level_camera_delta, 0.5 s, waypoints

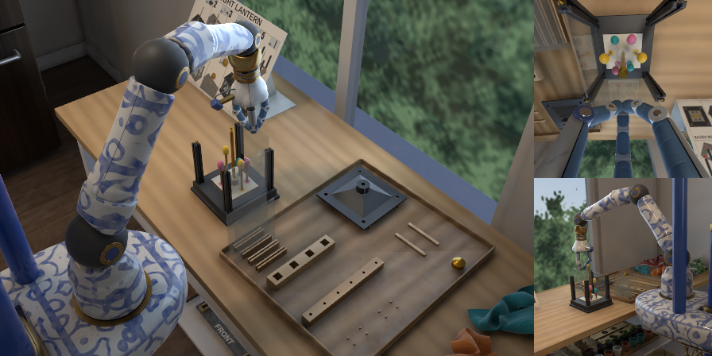R -37 937 1187, 7 100 5, -10 -4 99, 1, tips 0 -9 146, 7 3 146, -8 5 147. Base. Camera 1135, 0 68 73, 100 0 0

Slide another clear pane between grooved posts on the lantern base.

R499536500500500500499t500507496i490501496m515489490 B500500500
